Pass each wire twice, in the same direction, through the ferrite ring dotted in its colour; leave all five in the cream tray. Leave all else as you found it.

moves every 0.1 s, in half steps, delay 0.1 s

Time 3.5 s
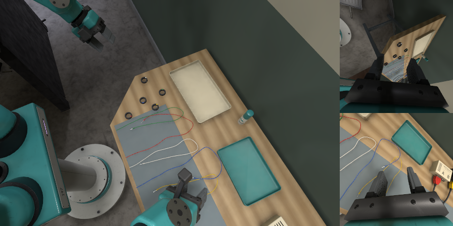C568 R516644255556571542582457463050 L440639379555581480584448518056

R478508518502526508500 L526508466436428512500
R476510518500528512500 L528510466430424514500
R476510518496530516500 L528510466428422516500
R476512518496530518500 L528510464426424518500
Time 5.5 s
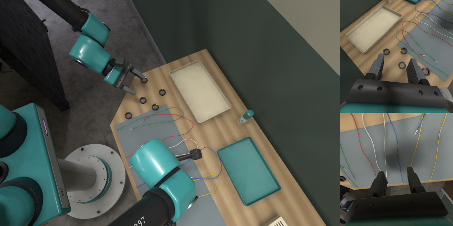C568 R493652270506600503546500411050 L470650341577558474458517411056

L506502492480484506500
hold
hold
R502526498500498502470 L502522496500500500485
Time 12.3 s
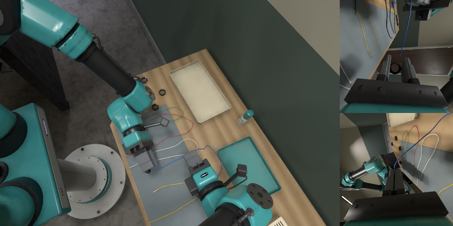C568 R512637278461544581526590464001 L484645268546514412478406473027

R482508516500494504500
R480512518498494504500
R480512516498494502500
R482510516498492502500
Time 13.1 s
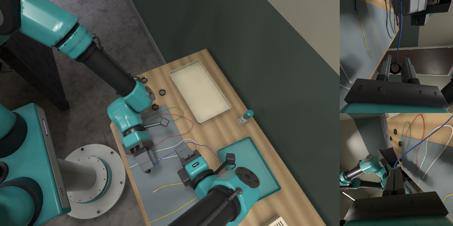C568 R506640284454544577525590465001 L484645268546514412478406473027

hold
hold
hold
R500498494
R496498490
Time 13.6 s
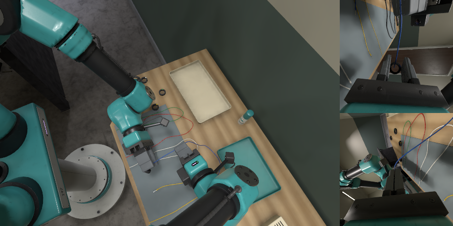C568 R506640284453543577526590465000 L484645268546514412478406473027

R494502484
R492504480
R486506478
R480508476502502500500
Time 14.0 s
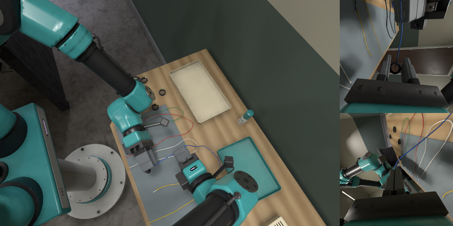C568 R504640281453543577526590465000 L484645268546514412478406473027

R474510474506506500500
R466512472512510498500
R462512472516512496500
R460512470518514496500 L500502500500500502500
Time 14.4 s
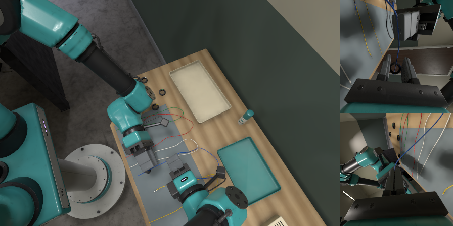C568 R498643275457540581525592468000 L484645268546514412478406473027

R460512472518514498500 L500502500492500512500
R464512474516512498512 L500504500484500522500
R478506482510508498500 L500502500488500516500
R492502494
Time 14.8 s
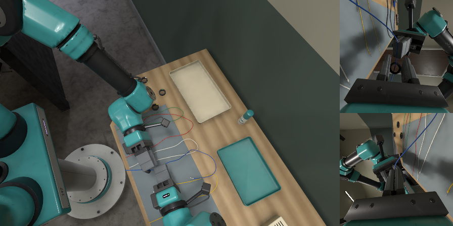C568 R490645269467529590524594478003 L484646268544513411486403479027

hold
R500500500498498498503
R506504494484500488500
R510506490470504478500
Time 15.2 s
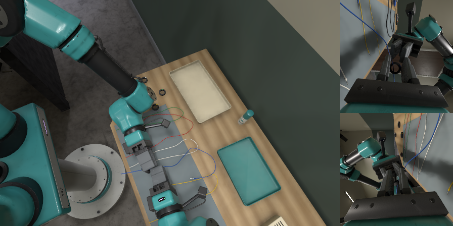C568 R489646268468529590525594479016 L484646268544512411488403481027

R510504482470510472500
R508502474480514472504
R498498468508518482500
R484498468532518494507
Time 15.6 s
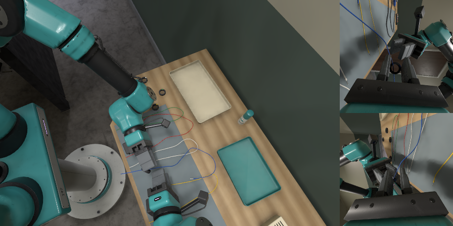C568 R491647264482550585539582460020 L484646268544512411488403481027

R470504468544516502500
R462506474544512506500
R476504486528508506500
R492500496
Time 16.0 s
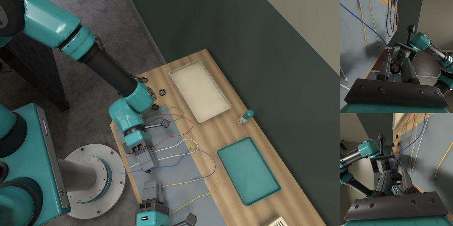C568 R485647258493525597536591479027 L484646268544512411488403481027

R498500500
hold
R498500502500500502497
R480500508500504508500
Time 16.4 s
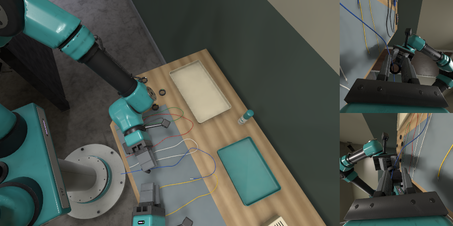C568 R484647257494520598535592483027 L484646268544512411488403481027

R462498516498508516500
R456498520496510522500
R456498520496510522500
R456498522496510520500
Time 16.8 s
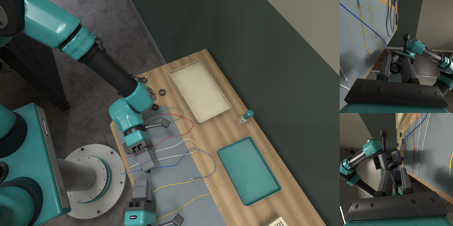C568 R477647260497521598524595480024 L484646268544512411488403481027

R460500522496510518500
R470504526498506512500
R482506528500502506500
R492504518
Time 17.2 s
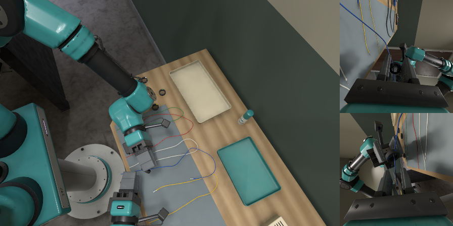C568 R469647266501524597510597476024 L484646268544512411488403481027

hold
hold
R502500500500500500477
hold
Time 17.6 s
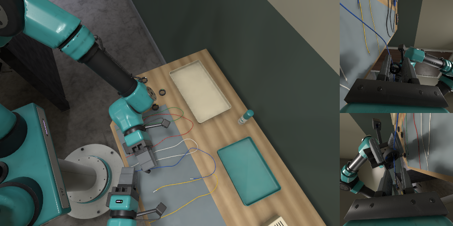C568 R468647268501523597509597477024 L484646268544512411488403481027

R500500500
hold
hold
hold
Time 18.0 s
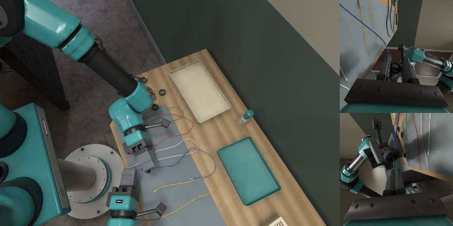C568 R468647268501523597509597477000 L484646268544512411488403481027

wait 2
R486498498502492484500 L500490506506500492500
R474498496506484468500 L500478512512500482500
R468504494508478456500 L500468518518500474500
R468514490508472448500 L500464520522500470500
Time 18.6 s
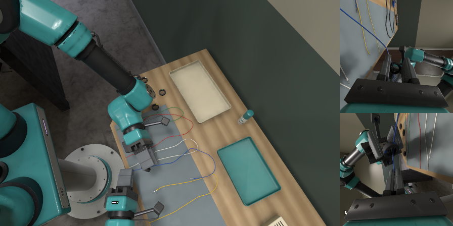C568 R465647268498521598521595480000 L484643269545513412482405476027

R476520486510472444500 L500462520524500470500
R488528484510472446500 L500462520522500468500
R498530486508474452500 L500466516520500472500
R504526488508480462514 L498474514516500478500
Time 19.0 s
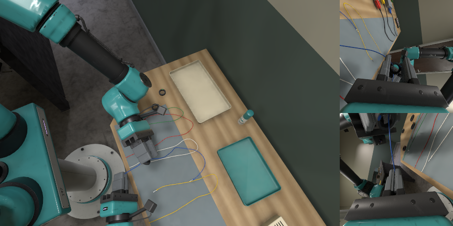C568 R460651265485518597561579495000 L484635274549517414460417461027

R504514494504490480500 L498484508508500488500
R504504498500496492500
R500500500
R504498498500500500514 L502500498502500498500
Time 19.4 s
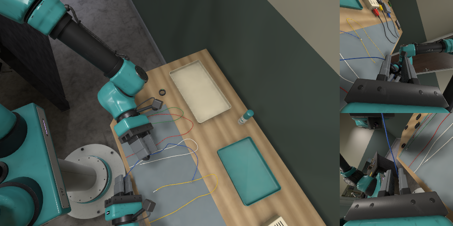C568 R460655263479518596575567504014 L484632276551518416452425455027

R522482486504502500500 L500500498508500488500
R542464478510504498500 L498498498516500478500
R560452496520506496500 L496496498520500474500
R570452520530508494500 L496496498518500474500
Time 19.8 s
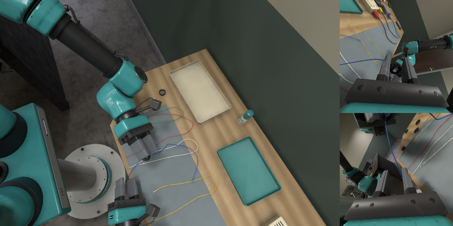C568 R465651260481515597575566505028 L484631275552519417446432451027

R572452532534510490500 L498498500510500484500
R568454532532510490500 L500500500
R542472520522506496500
L500500500500500500500
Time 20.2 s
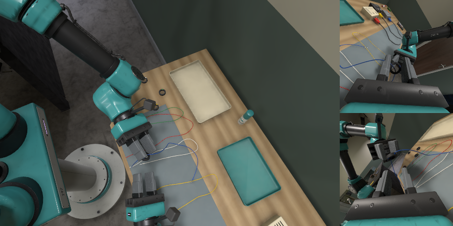C568 R480640266487494599580559514028 L483631275555519418438444445027

R502498500502502500500 L500500500
hold
hold
R500502502
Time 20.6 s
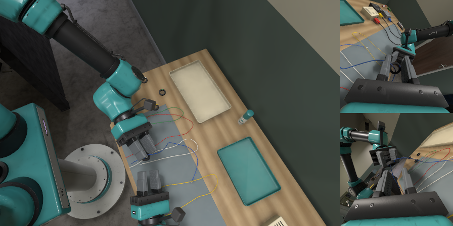C568 R482639266488490599580558515028 L483631275555519418438444445027

hold
R500500500
hold
hold
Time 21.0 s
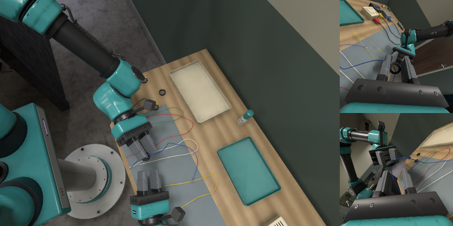C568 R482639267488490599580558515028 L483631275555519418438444445027

hold
hold
hold
R484502512506500504497
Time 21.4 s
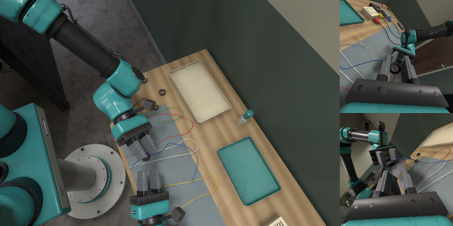C568 R482639267488490599580558515028 L483631275555519418438444445027

R470502524514498510500
R466502530516498512500
R470502530514498510500
R476502530508498506500
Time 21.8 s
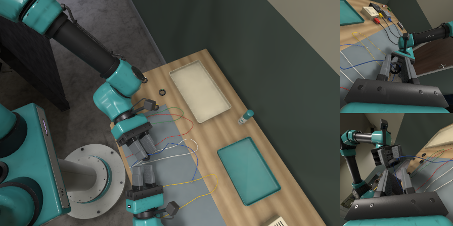C568 R477639271488482598576561521025 L483631275555519418438444445027

R486500528
R494500518
hold
hold
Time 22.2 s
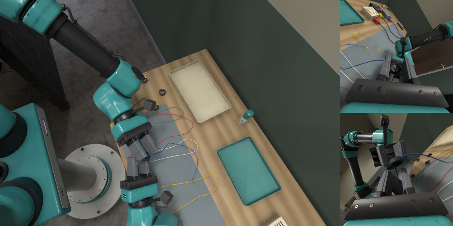C568 R474640277488478597575562524025 L483631275555519418438444445027

R500500500500500500475
hold
hold
hold
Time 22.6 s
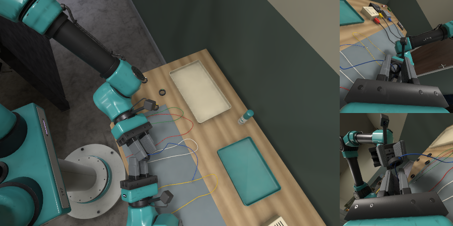C568 R474640277488478597575562524011 L483631275555519418438444445027

hold
hold
hold
hold
R484514466488498508500 L500500500496500506500
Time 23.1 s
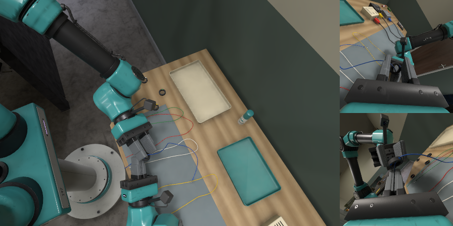C568 R474640277488478597575562524000 L483631275555519418438444445027

R470530434478496516500 L502502500490500514500
R464534422474496518500 L502502500488500516500
R464534424472496518500 L502502502490500516500
R462534422472496518500 L500500502490500516500
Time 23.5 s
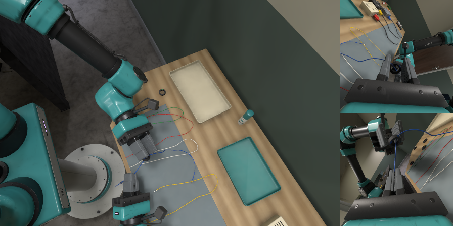C568 R467646263487492599567573514000 L484631275553519417444434450027

R464534422472494518500 L502502502488500516500
R464534422472494518500 L502502502488498516500
R462534422472494516500 L502500502488498514500
R500500500500500500500 L500502500502500498500
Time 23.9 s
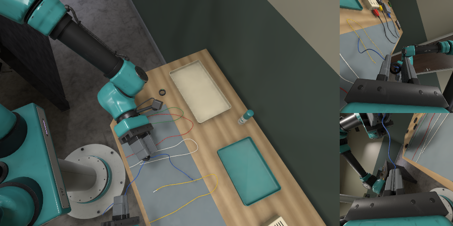C568 R461651250485507599558582503000 L484632275550518416452424456028

hold
L500500500502500498500
hold
L500498500
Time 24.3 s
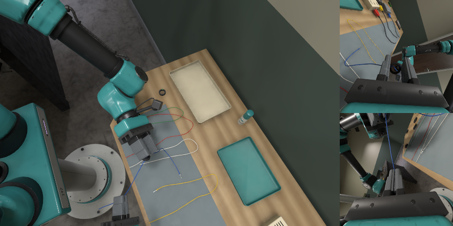C568 R461652249485507599558582503000 L484632275551518416451426454027

hold
hold
hold
hold
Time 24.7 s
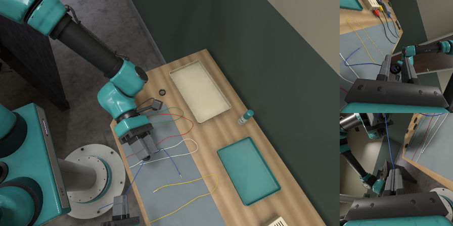C568 R461652249485507599558582503000 L484632275551518416451426454027

hold
hold
hold
hold
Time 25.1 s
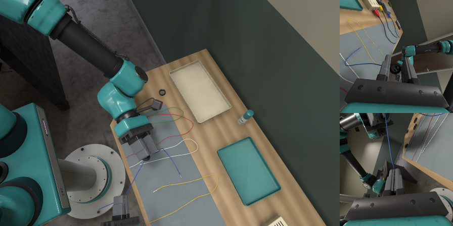C568 R461652249485507599558582503000 L484632275551518416451426454027

hold
R500500500500500500516
hold
hold
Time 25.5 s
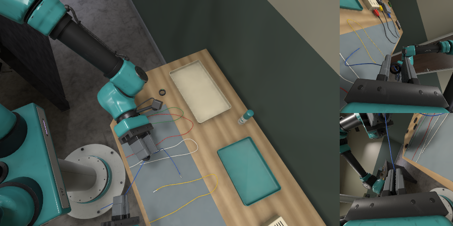C568 R461652249485507599558582503008 L484632275551518416451426454027

hold
R506496486500500500512
R518488460500500502500
R534474460496498510500 L498492498502500496500
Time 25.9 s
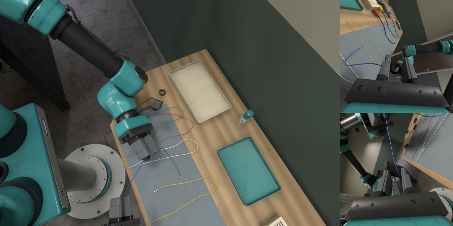C568 R462651247485507599558582503028 L484632275551518416451426454027

R550458486490494520500 L494476496506500492500
R560446514486492530500 L492466496510500488500
R564442530486492536500 L490462494510500486500
R562440538484492536500 L490462496510500486500
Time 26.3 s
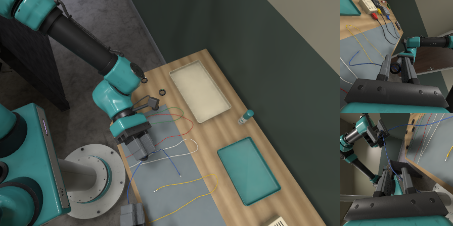C568 R474641245479511597542591499028 L483626275552519417446432450027

R562438540484494536500 L490462496510500486500
R558442542484494536500 L492464496510500486500
R552448548482494538500 L492464494510500488500
R540454560480498540503 L492462496508500486500
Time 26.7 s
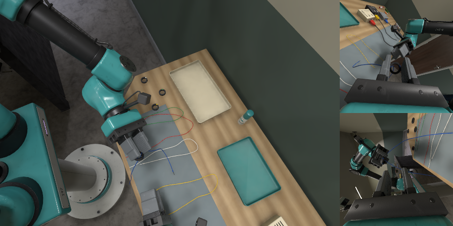C568 R487628254469517594516598488028 L481618274554519418439442446027

R526462570480500540500 L492462496510500486500
R514468574480500538500 L492462494510500488500
R510472578478500538500 L490462494510500486500
R506480560484502528500 L492472498506500490500
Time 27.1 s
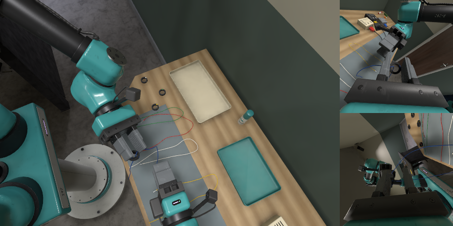C568 R492620270463521590487595472031 L479609272556520420434453442027

R502490530492502514500 L496486498502500496500
L500496498
hold
hold
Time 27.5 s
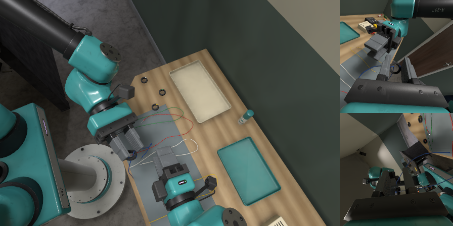C568 R493618276461523589478592467031 L478607272557519420432456441027

hold
hold
hold
hold
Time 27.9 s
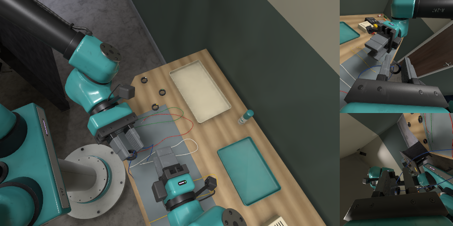C568 R493618276461523589478592467031 L478607272557519420432456441027

hold
hold
hold
hold
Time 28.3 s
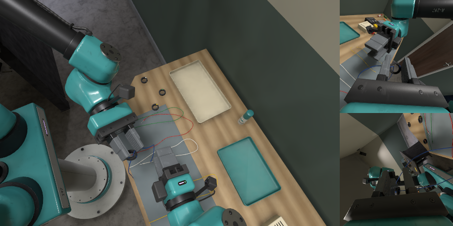C568 R493618276461523589478592467031 L478607272557519420432456441027

hold
hold
hold
R498502500500502500497
R490504504496512504500
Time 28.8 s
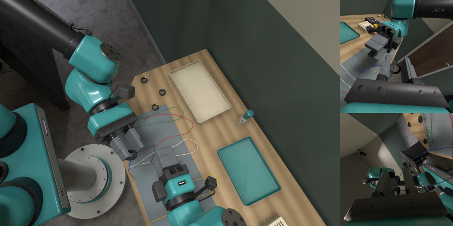C568 R493618276461523589478592467031 L478607272557519420432456441027

R482506510490522508500
R476508514488526510500
R474510516490526510500
R476506518494516506500
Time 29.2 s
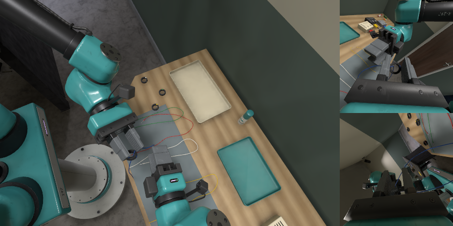C568 R489620278473527592468588465028 L478607272557519420432456441027

R482502518496506502500
R490500512
hold
hold
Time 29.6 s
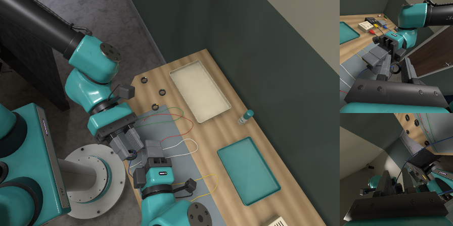C568 R485620281479529593464586465028 L478607272557519420432456441027

R500500500500500500472
hold
hold
hold
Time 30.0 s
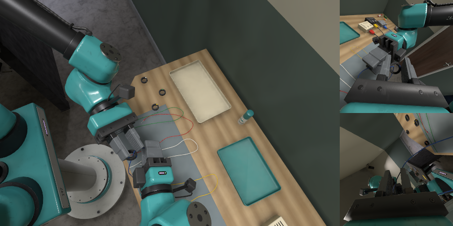C568 R485621281479529593464586465018 L478607272557519420432456441027

hold
hold
hold
hold
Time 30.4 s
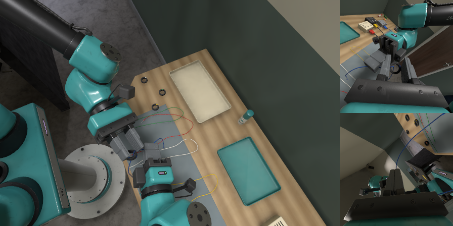C568 R485621281479529593464586465000 L478607272557519420432456441027

hold
hold
hold
hold
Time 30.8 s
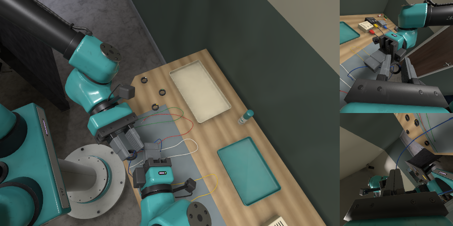C568 R485621281479529593464586465000 L478607272557519420432456441027

hold
hold
hold
hold
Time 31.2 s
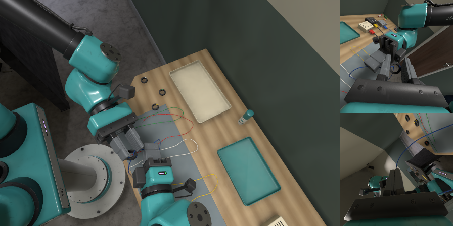C568 R485621281479529593464586465000 L478607272557519420432456441027

hold
hold
R502498498504494500500
R504498496506488500500
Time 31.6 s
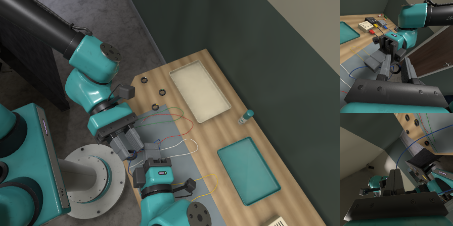C568 R485621281479529593464586465000 L478607272557519420432456441027

R506496494506486500500
R506494494506486500500
R504494494506486502500
R504494494506486502500
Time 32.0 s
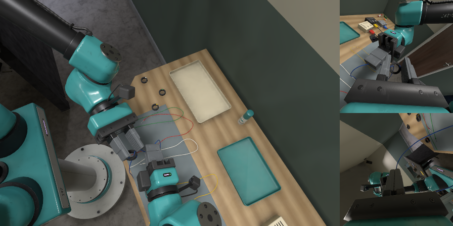C568 R486619280470525592467588466000 L478607272557519420432456441027

R502492494506486500500
R502490496508486500500
R502490496508484500500
R502490494506484500500
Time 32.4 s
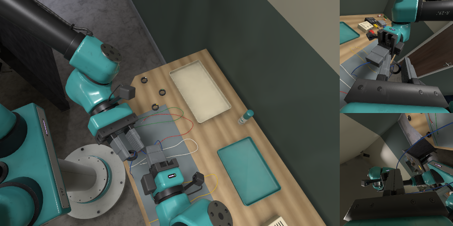C568 R487618279460520590470589467000 L478607272557519420432456441027

R500490496506486500500
R500490496506488500500
R502494496504492500500 L498500502502500500500
R506498494
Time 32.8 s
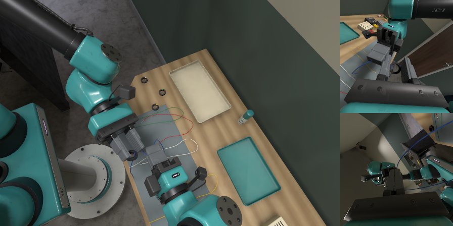C568 R486615279451516586473591468000 L478607272557519420432456441027

R508500494
R508500494
R510500492
R500500500 L500500500500500500500
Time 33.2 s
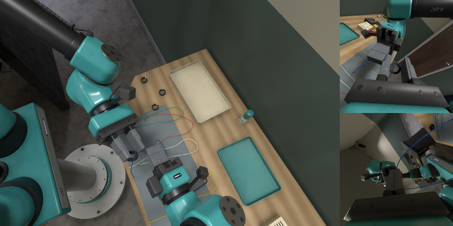C568 R487615278450515585473591468000 L479607272557519420432457441027

hold
hold
hold
hold
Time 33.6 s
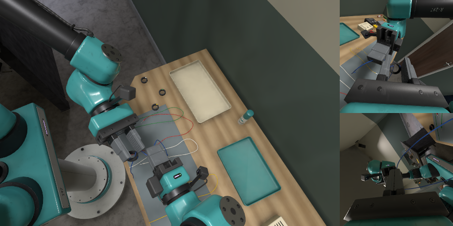C568 R487615278450515585473591468000 L479607272557519420432457441027

hold
hold
hold
hold
